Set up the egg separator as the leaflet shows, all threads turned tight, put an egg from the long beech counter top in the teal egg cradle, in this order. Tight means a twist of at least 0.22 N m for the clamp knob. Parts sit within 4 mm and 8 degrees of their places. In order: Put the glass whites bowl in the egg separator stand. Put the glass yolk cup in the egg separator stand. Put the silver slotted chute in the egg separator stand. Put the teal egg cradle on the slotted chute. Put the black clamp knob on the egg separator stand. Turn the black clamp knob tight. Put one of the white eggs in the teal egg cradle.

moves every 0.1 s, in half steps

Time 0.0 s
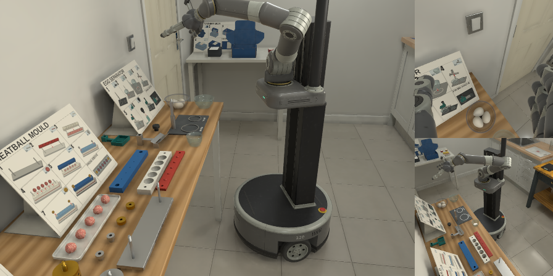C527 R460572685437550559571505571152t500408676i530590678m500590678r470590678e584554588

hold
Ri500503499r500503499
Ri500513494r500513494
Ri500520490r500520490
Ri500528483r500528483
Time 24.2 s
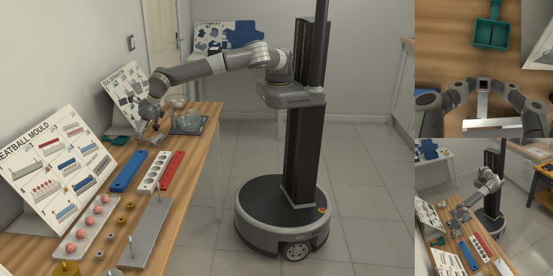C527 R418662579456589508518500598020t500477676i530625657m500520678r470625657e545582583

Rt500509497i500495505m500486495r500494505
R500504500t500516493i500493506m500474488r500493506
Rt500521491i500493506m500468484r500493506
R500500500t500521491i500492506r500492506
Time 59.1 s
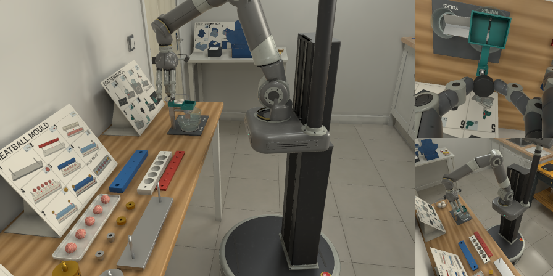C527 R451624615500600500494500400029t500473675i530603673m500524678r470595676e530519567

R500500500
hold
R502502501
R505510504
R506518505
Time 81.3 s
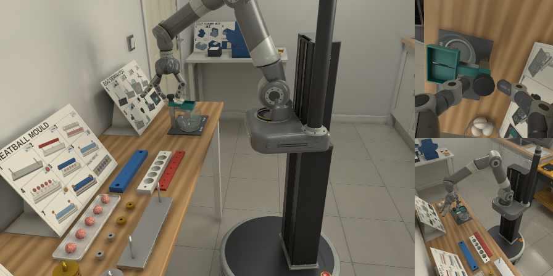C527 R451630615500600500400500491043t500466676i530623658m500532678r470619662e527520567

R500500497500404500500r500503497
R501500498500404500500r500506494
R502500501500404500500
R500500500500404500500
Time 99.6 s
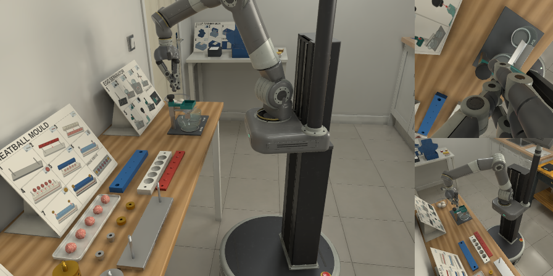C527 R451617615500600500596500529000t500521676i530514690m500538692r470512689e524521554

Rt500489504i500506500r500506501
Rt500489504r500506501
Rt500489503i500514502m500483497r500506500
Rt500489503i500515502r500506500
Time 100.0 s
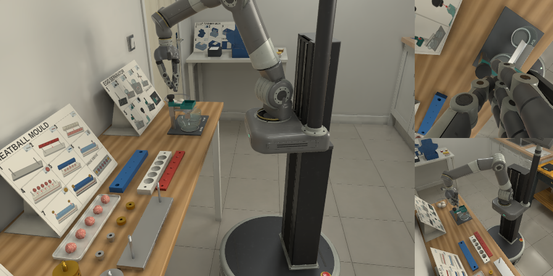C527 R451617615500600500596500529000t500506682i530522690m500524691r470519690e524521555

Rt500489503i500514501r500507500
Rt500489502i500509500r500511501
Rt500489502i500509500r500513501
Rt500489502i500511500r500513501
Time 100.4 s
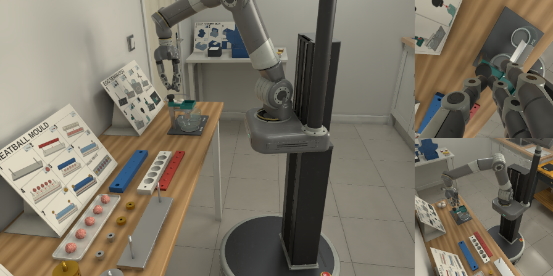C527 R451617615500600500596500529000t500493684i530537691m500515689r470530691e524521555

Rt500489501i500511499r500512500
Rt500489501i500509499r500511500
Rt500489501i500510499r500510499
Rt500489500i500512499r500511499
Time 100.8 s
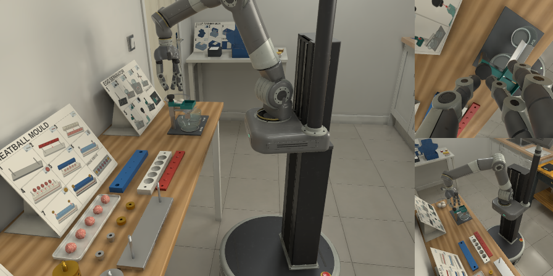C527 R451617615500600500596500529007t500482686i530548691m500513689r470542691e524521555

R499496512500494500500t500489500i500512498r500511499
R495492529499482502500t500489500i500510498r500513499
R493486552497466500500t500489499i500510498r500512498
R490480576496452502500t500489499i500512497r500510498
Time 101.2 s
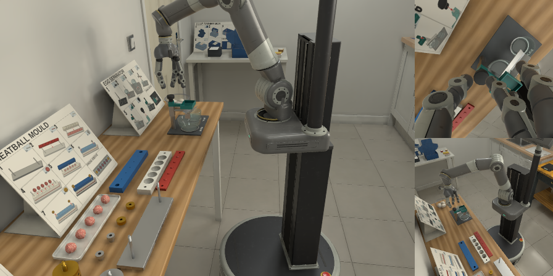C527 R450615620499600499592501539020t500469686i530561689m500513689r470556690e521522557

R488480592496442505500t500489498i500512497r500509498
R488486599496436505500t500492497i500511497r500511497
R487490603496432505500t500492497i500512496r500512497
R486496607498430506500t500493497i500511496r500512497
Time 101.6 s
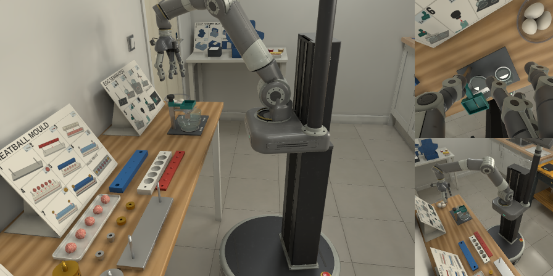C527 R447611643498600495560505580032t500458684i530576685m500513689r470569687e511528571

R488500609497430508500t500493496i500511496r500513496
R486504607498430509500t500493496i500512495r500511496
R486518605498434509500t500493496i500511495r500509496
R487540593498440509500t500497496i500510495r500510496
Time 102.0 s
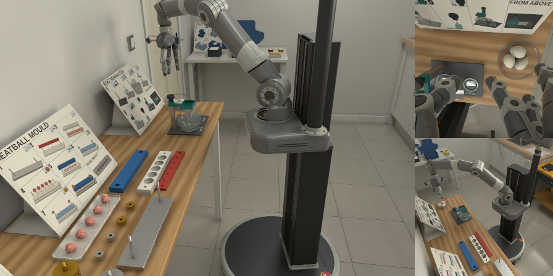C527 R444613667497600491511509599040t500450679i530590679m500513689r470583682e503540592

R488564582498448509500t500501496i500511495r500511495
R492582567501456508500i500511494r500512495
R492590557501462508500t500502499i500510494r500510495
R491588548501468506500i500508495r500510495
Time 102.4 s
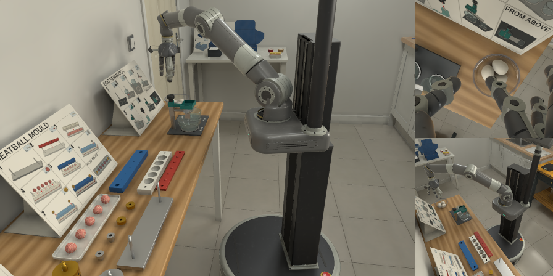C527 R442629683495599488475510596039t500451676i530602673m500513689r470596677e500554609

R492582544501472506500i500507495r500508495
R493570532501478506500r500508495
R497556520502486504500r500508495
R497542508r500506496
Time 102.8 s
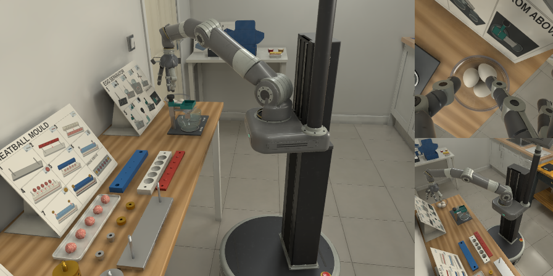C527 R441645690494599487458510590039t500451676i530609668m500513689r470606671e498564617

R497526500i500501500
R498510499
hold
hold
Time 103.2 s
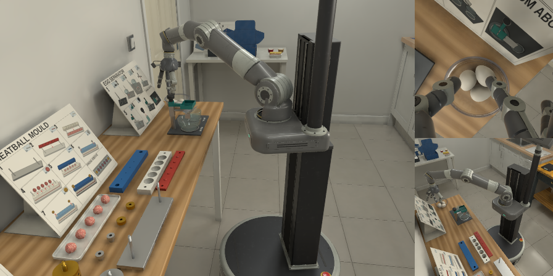C527 R441649691494599487458509590039t500451676i530610668m500513689r470609669e498565617

R499522502
R498542503500498500500
R498550503
R498542503500502500500
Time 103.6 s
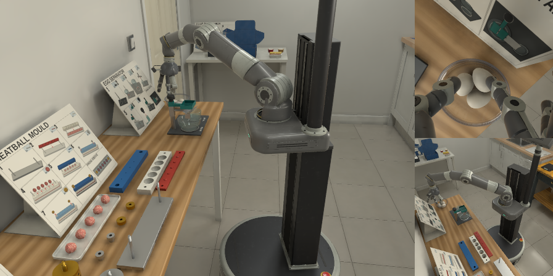C527 R440656691494599487457509590039t500451676i530610668m500513689r470609669e497568619

R502526504500514500500
R505514506500526500500
R510514507500530500500
R511516508498532499500m500502501
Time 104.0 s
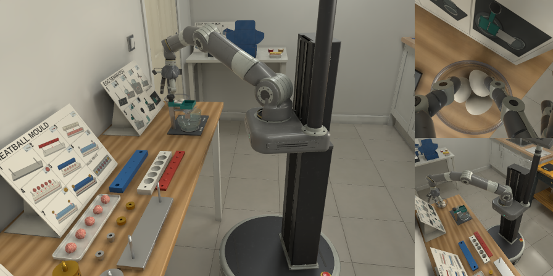C527 R441660692492599488472509596036t500451676i530610668m500510688r470609669e497569619

R510514507498532499500
R511516508498532499500
R509514504496530499500
R508510503496526499500
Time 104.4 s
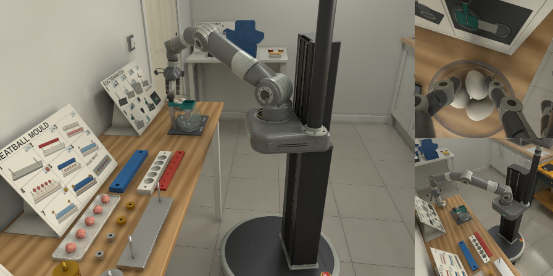C527 R442662694489599489496511599035t500451676i530610668m500510689r470609669e497568618

R509510502496526499500
R507510500494528501500
R506510502494528501500
R506506502496524499500
